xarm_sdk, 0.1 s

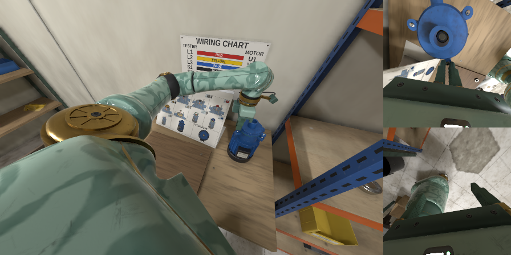R 258 -288 -13, 0 -1 -100, -12 -99 1, 110. L 484 263 215, -1 -1 -100, -74 -67 1, 9. Base. Head 55 46. Camera 104 66 598, 40 57 -72, 82 -57 0
right.set_servo_cartesian([258.0, -287.9, -12.8, 179.5, 0.1, -6.8])
right.set_gripper_position(850)
left.set_servo_cartesian([484.3, 262.7, 215.2, 179.5, 0.0, -47.7])
left.set_gripper_position(71)
base.move(0.0, 0.0, 0.0)
head.move(55.0, 46.0)

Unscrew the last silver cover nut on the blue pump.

right.set_servo_cartesian([257.8, -288.0, -12.9, 179.5, 0.1, -6.8])
left.set_servo_cartesian([483.0, 261.8, 214.8, 179.6, 0.5, -19.2])
left.set_gripper_position(1)
base.move(0.0, 0.1, 0.0)
